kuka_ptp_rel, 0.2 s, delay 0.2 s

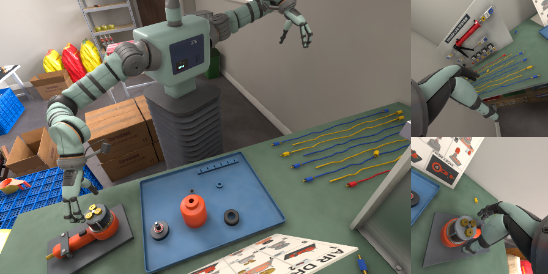R joints -16 69 29 106 72 -89 75, 367 -613 143, 1 0 -100, 68 -73 1, 71, tips 12 -2 105, 20 81 106, 5 81 106. L joints 92 85 -55 124 115 -102 94, 455 233 362, 0 0 -100, -100 0 0, 81, tips 13 10 103, 18 -89 104, 3 -90 105. Torso joints 252. Base. Camera 845 -544 609, -61 47 -64, 67 73 -10

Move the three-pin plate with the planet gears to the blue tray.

R: PTP_REL {A1 1.34, A2 0.00, A3 -1.73, A4 -0.79, A5 -0.85, A6 0.53, A7 0.14}
R: GRIP(70.9)
L: PTP_REL {A1 -0.03, A2 -0.06, A3 -0.01, A4 -0.08, A5 -0.04, A6 0.01, A7 -0.04}
